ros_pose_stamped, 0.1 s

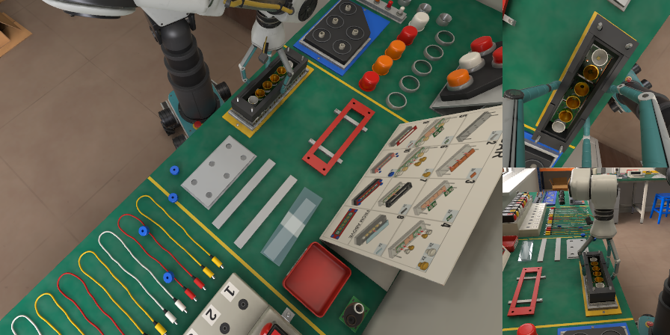R 316 155 831, 0 0 -100, -94 -35 0, 88, tips 0 -62 199, 38 24 199, -39 23 199. Base. Camera 757 -139 1483, -31 17 -93, 50 87 -1
pose: {position: {x: 0.3165, y: 0.1549, z: 0.8310}, orientation: {x: 0.822, y: -0.570, z: 0.000, w: 0.000}}
gripper: {position: 0.0884}
thumb: {thumb_x: 0.0000, thumb_y: -0.0618, thumb_z: 0.1989}
index: {index_x: 0.0377, index_y: 0.0243, index_z: 0.1995}
middle: {middle_x: -0.0387, middle_y: 0.0235, middle_z: 0.1993}
base: {forward: 0.0000, left: 0.0000, turn_left: 0.000}

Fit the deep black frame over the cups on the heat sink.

pose: {position: {x: 0.3172, y: 0.1550, z: 0.8273}, orientation: {x: 0.822, y: -0.570, z: 0.001, w: -0.001}}
gripper: {position: 0.0860}
thumb: {thumb_x: 0.0000, thumb_y: -0.0628, thumb_z: 0.1989}
index: {index_x: 0.0387, index_y: 0.0243, index_z: 0.1995}
middle: {middle_x: -0.0397, middle_y: 0.0235, middle_z: 0.1993}
base: {forward: 0.0001, left: 0.0002, turn_left: 0.000}
